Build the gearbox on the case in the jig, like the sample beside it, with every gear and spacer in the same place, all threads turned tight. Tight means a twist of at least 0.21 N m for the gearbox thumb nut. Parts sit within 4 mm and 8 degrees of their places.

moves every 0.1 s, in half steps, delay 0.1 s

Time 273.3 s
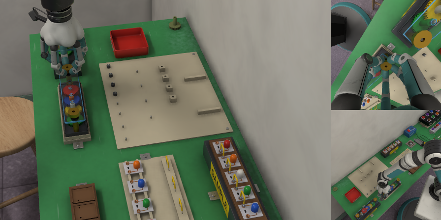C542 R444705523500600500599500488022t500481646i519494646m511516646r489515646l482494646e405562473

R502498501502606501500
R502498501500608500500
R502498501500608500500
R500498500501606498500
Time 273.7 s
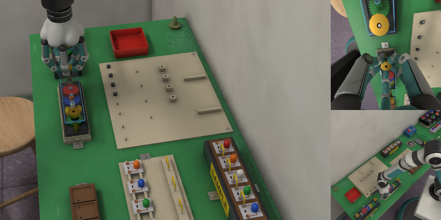C542 R444705523500600500561500420022t500481646i518494646m511516646r489515647l482494646e405562473

R501498498501606498500
R501498498500604500500
R501498498500588500500
R501498498501568498500i488506493m493487493l514506492
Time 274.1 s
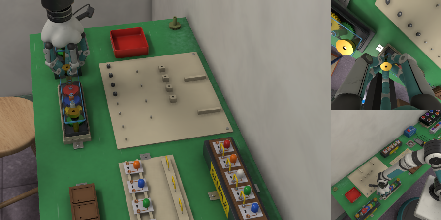C542 R444705523500600500488500401022t500481646i519494646m511516646r489515647l482494646e405562473

R501498498501538498500
hold
hold
Rt500508496i491505495m495490495r506490494l511504494
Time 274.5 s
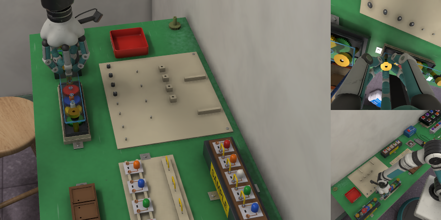C542 R444705523500600500465500406023t500481646i519494646m511516646r489515647l482494646e405562473

Rt500503498i497502498m498497498r502496498l504501498
R500498497500498500500t500499500i501500500m500501500r500501500l499500500
R500498497500492500500
R501498498500472500500t500499500m501500500r500500499
R500498497500446500500t500499500i501500500m501500500r500500499l500500499
R500498497502420501500t500497500i503499500m502502500r499502500l498499500
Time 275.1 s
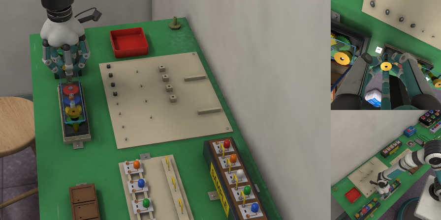C542 R444705524500600500473500404026t500480646i520494646m512518647r487517647l480494647e405562473

R500498497502402501500t500495500i505498500m504504500r497505500l494498500
R500498497500396500500t500495500m503503500r497505500
R500500497501394498500r498503500
R498500499501394498500i501500501l499500500
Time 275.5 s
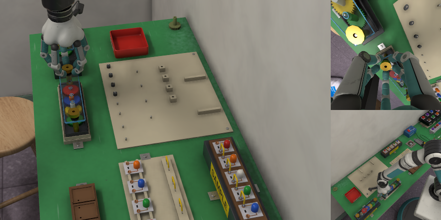C542 R444704524500600500540500408035t500475646i524492646m515521647r485521647l476492646e405562473

R500498497500394500500
R500498497500392500500
R500498497500392500500
R500498497500394500500
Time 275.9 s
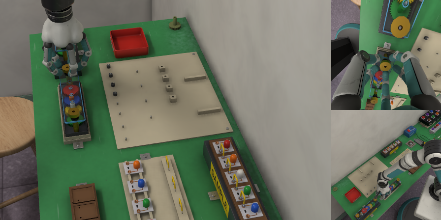C542 R444705524500600500594500465037t500474646i525492647m516521647r484522647l475492647e405562473

R500498497500394500500
R500498497500394500500
R498498499500394500500
R498498499500392500500
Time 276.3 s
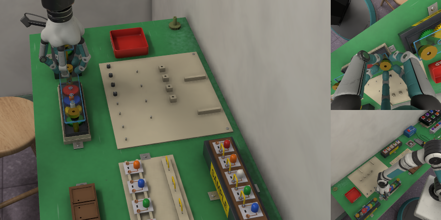C542 R444705523500600500590500543037t500474646i525492647m516521647r484522647l475492647e405562473

R500498497500392500500
R500498497500394500500
R500498497500394500500
R500498497500394500500
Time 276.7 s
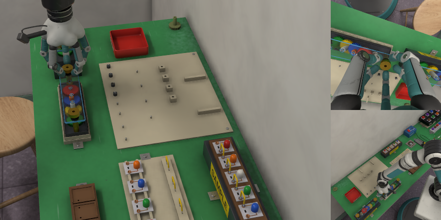C542 R444705524500600500523500597037t500474646i525492647m516521647r484522647l475492647e405562473

R500498497501394498500
R500500497501392498500
R500498497500392500500
R498498499500394500500
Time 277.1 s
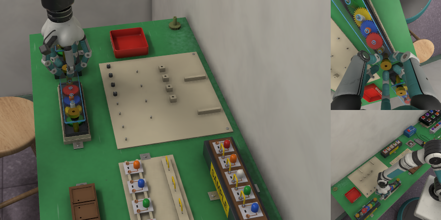C542 R444705524500600500454500589037t500474646i525492647m516521647r484522647l475492647e405562473

R498498499500394500500
R498498496500394500500
R500498497500394500500
R500498497501394498500
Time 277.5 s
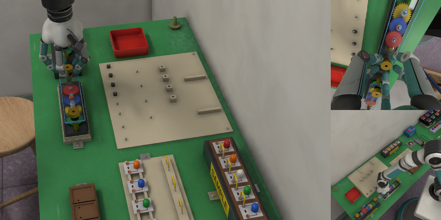C542 R444705524500600500404500529037t500474646i525492647m516521647r484522647l475492647e405562473

R500498497501396498500
R500498497500410500500
R500498497500432500500
R500500497500462500500
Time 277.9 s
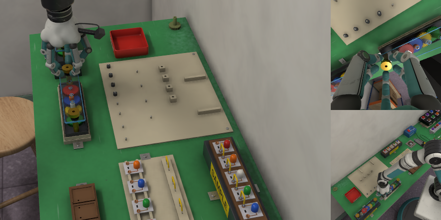C542 R444704524500600500410500457037t500474646i525492647m516521647r484522647l475492647e405562473

hold
hold
hold
Rt500503500i496501500m498497500r502497500l503501500
Rt500505500i495501500m497496500r503496500l505501500
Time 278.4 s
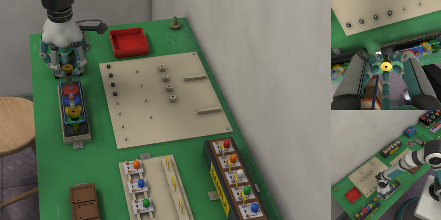C542 R444705523500600500418500442037t500474646i525492647m516521647r484522647l475492647e405562473

R498498499500502500500i495502500m497496500r503496500l505501500
Rt500505500i494502500m496495500r503496500l505501500
R500498497500502500500t500505500i494502500m497495500r503496500l505502500
R500498497500508500500t500505500i499500499m499499499r504496500l505502500
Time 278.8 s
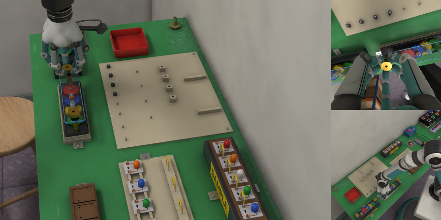C542 R444705524500600500418500443027t500479647i520493647m513518647r487518647l480493647e405562473

R500498497500528500500t500501499i496501498m498497498r502498499l502501499
R500500497500552500500t500504497i490503495m494492495r505493495l507502496
R500500497501578498500t500508496i485506493m491488493r507489493l511503494
R500498497501598498500t500508496i487506493
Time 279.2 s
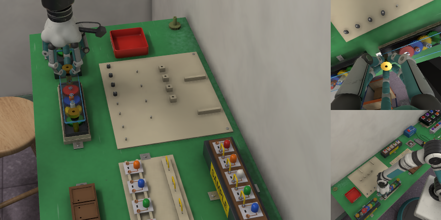C542 R444705524500600500408500461024t500481647i519493647m512516647r489517647l482494647e405563473

R498498499502606501500i487506493l511503494
R498498499502606501500t500509495i485507492m491488493r508488493l513504493
R498498499500606500500t500510495i484507491m490487492r508488492l514504492
R498498499500606500500i483507490r509487491
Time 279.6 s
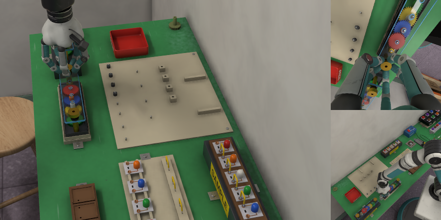C542 R444705523500600500406500535023t500481646i519493647m512516647r489516647l482494646e405562473

R498498499500608500500l514505492
R498498499500608500500t500511494r509488492
R500498500500606500500
R500498500502606501500
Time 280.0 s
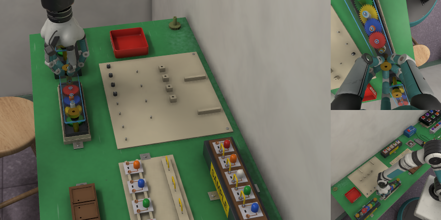C542 R444705523500600500460500592022t500481646i518493647m511515647r489515646l483493646e405563473

R500498500503606500500
R500498500501608498500
R500498500500608500500
R500498500500606500500
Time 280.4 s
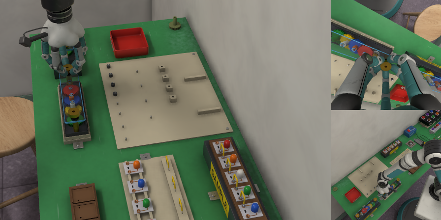C542 R444705523500600500538500593022t500481646i518493647m511515647r489515646l482493646e405562473

R500498500500606500500
R500498500503606500500
R500498500503608500500i485507491m492487492l515506491
R500498500500608500500
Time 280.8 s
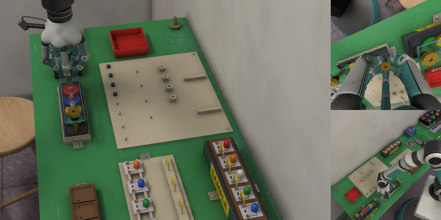C542 R444705523500600500593500538022t500481646i518493647m511516647r488515646l482493647e405563473

R500498500500606500500
R501498498500606500500
R501498498501608498500
R501498498501608498500m492486492r508486492
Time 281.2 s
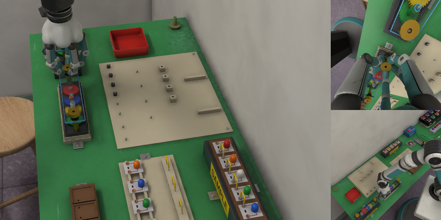C542 R444705523500600500592500460022t500481646i518494647m511516647r488516646l482494646e405563473

R500498500502606501500
R500498500502606501500
R501498498500606500500
R500498497500604500500
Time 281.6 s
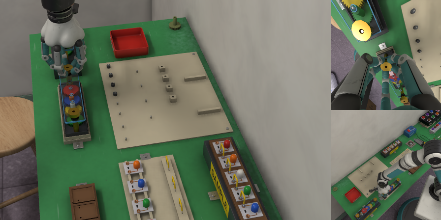C542 R444705523500600500535500406023t500482646i518494647m511516647r488516647l482494646e405563473

R500498497500588500500
R500498497500568500500
R498498499501538498500i485507492r510487491
R498498499501514498500t500507497i489506495m495489494r507491494l511504494
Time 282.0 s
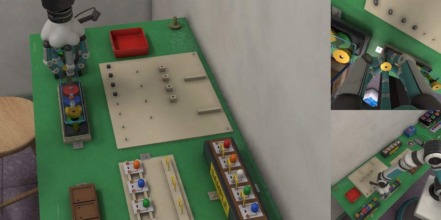C542 R444705523500600500470500405023t500482646i518494647m511516647r488515647l482494646e405563473

R500498497500502500500
hold
Rt500506497i491504495m495492496r505493496l508503496
Rt500502499i497501499m498497499r502497499l503501499
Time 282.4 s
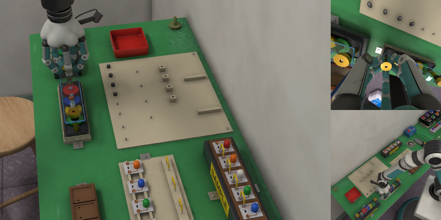C542 R444705523500600500465500406023t500481646i519494647m512516647r488516647l482494646e405563473

R500498497500498500500t500499500i501500500m501500500r500501500l499500500
Ri501500500m501500500
R500498497500494500500t500499500m501500500r500500499
R500498497500472500500i501500499m501501499r500500499l500500499
R500498497502446501500t500497499i503499499m502502499r498502499l497499499
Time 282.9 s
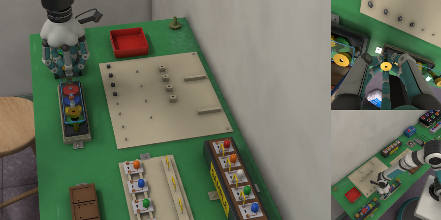C542 R444705523500600500467500406026t500480647i520493648m513517648r487517647l481493647e405563473

R498500499502422501500t500494500i507498500m504505499r496505500l494498500
R500500497500404500500t500495500i505498500m503504500r497504500l494499500
R500498497501394498500i503499500l496499501
R500498497501392498500m500501500l499500500
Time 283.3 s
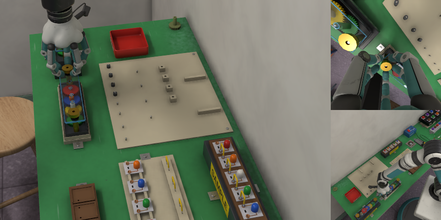C542 R444705523500600500521500402036t500474646i525492647m516521647r484521646l476492646e405563473

R500498497500394500500
R498498499500394500500
R498498499500394500500
R500498497500394500500
